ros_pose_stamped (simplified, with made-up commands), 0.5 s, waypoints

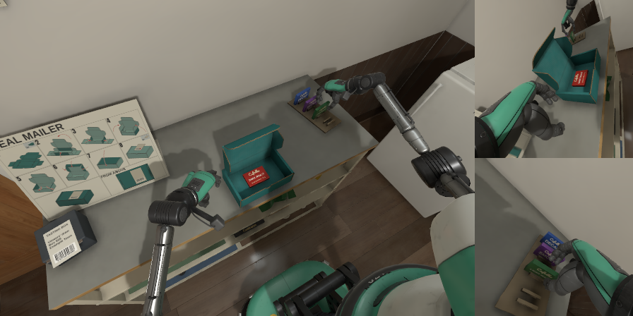R 688 -398 880, 8 0 -100, 98 17 8, 37, tips 15 20 125, 24 73 126, 6 73 125, -10 40 66, -21 39 59. L 508 202 935, 11 -13 -99, -65 74 -17, 47, tips 14 -16 124, 23 -78 126, 6 -78 125, -10 -40 66, -22 -39 60. Base. Camera 222 260 1578, 47 -25 -85, -46 -89 0
right_pose: {position: {x: 0.6878, y: -0.3977, z: 0.8799}, orientation: {x: 0.643, y: 0.765, z: 0.027, w: 0.029}}
right_gripper: {position: 0.0373}
right_thumb: {thumb_x: 0.0152, thumb_y: 0.0204, thumb_z: 0.1246}
right_index: {index_x: 0.0237, index_y: 0.0725, index_z: 0.1255}
right_middle: {middle_x: 0.0062, middle_y: 0.0728, middle_z: 0.1250}
right_ring: {ring_x: -0.0100, ring_y: 0.0399, ring_z: 0.0660}
right_little: {little_x: -0.0212, little_y: 0.0387, little_z: 0.0592}
left_pose: {position: {x: 0.5079, y: 0.2018, z: 0.9345}, orientation: {x: -0.353, y: 0.932, z: -0.081, w: 0.027}}
left_gripper: {position: 0.0472}
left_thumb: {thumb_x: 0.0144, thumb_y: -0.0155, thumb_z: 0.1240}
left_index: {index_x: 0.0235, index_y: -0.0777, index_z: 0.1257}
left_middle: {middle_x: 0.0062, middle_y: -0.0778, middle_z: 0.1254}
left_ring: {ring_x: -0.0101, ring_y: -0.0403, ring_z: 0.0661}
left_little: {little_x: -0.0216, little_y: -0.0391, little_z: 0.0596}
base: {forward: 0.0000, left: 0.0000, turn_left: 0.000}

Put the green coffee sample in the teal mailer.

right_pose: {position: {x: 0.6881, y: -0.3967, z: 0.8637}, orientation: {x: 0.640, y: 0.767, z: 0.027, w: 0.028}}
right_gripper: {position: 0.0192}
right_thumb: {thumb_x: 0.0154, thumb_y: 0.0291, thumb_z: 0.1246}
right_index: {index_x: 0.0238, index_y: 0.0610, index_z: 0.1256}
right_middle: {middle_x: 0.0062, middle_y: 0.0632, middle_z: 0.1251}
right_ring: {ring_x: -0.0101, ring_y: 0.0398, ring_z: 0.0660}
right_little: {little_x: -0.0209, little_y: 0.0388, little_z: 0.0592}
left_gripper: {position: 0.0473}
left_thumb: {thumb_x: 0.0150, thumb_y: -0.0152, thumb_z: 0.1246}
left_index: {index_x: 0.0239, index_y: -0.0784, index_z: 0.1257}
left_middle: {middle_x: 0.0062, middle_y: -0.0772, middle_z: 0.1254}
left_ring: {ring_x: -0.0102, ring_y: -0.0404, ring_z: 0.0654}
left_little: {little_x: -0.0212, little_y: -0.0393, little_z: 0.0599}
